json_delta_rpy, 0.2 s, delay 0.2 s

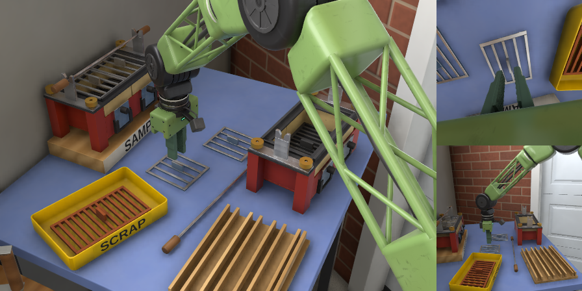R 987 161 46, 0 0 -100, -57 82 0, 20. Base. Camera 66 416 797, 74 -29 -60, -35 -93 1

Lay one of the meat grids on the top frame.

{"arm": {"position": {"x": 0.3, "y": -0.2, "z": -12.1}}}
